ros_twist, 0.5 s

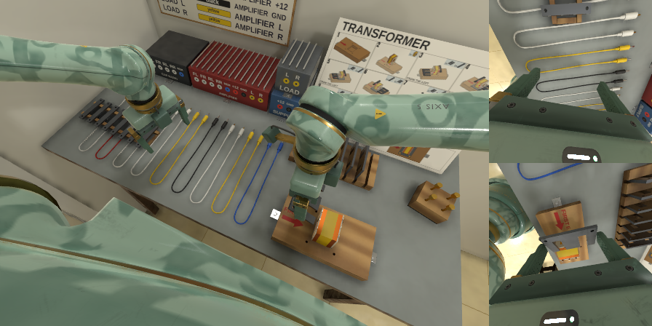R 350 -11 142, -1 -16 -99, 100 0 -1, 95. L 374 369 101, 9 0 -100, 94 -33 8, 110. Base. Head 25 60. Camera 128 29 576, 46 22 -86, 43 -90 0

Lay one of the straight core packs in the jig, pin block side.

right_twist: {linear: {x: -0.038, y: 0.014, z: -0.126}, angular: {x: -0.81, y: 0.00, z: 0.01}}
right_gripper: {position: 0.085}
left_twist: {linear: {x: 0.020, y: 0.203, z: -0.068}, angular: {x: -0.03, y: 0.15, z: 0.51}}
left_gripper: {position: 0.110}
cmd_vel: {linear: {x: 0.000, y: 0.000}, angular: {z: 0.000}}
head: {pan: 0.00, tilt: 0.00}
